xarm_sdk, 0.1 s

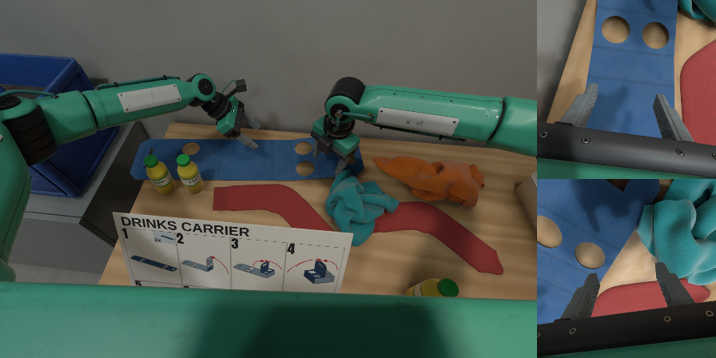R 568 -145 114, 0 -1 -100, -73 -68 1, 70. L 676 63 95, -2 -66 -75, -100 3 0, 70. Base. Camera 127 2 681, 55 2 -83, 3 -100 0
right.set_servo_cartesian([568.5, -144.7, 114.1, 179.7, -0.4, -47.2])
right.set_gripper_position(541)
left.set_servo_cartesian([675.8, 63.0, 95.0, -179.7, -41.5, -92.1])
left.set_gripper_position(539)
base.move(0.0, 0.0, 0.0)

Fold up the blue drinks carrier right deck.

right.set_servo_cartesian([603.1, -128.5, 109.1, 180.0, -0.7, -62.7])
left.set_servo_cartesian([676.3, 90.1, 98.8, -179.8, -41.5, -92.5])
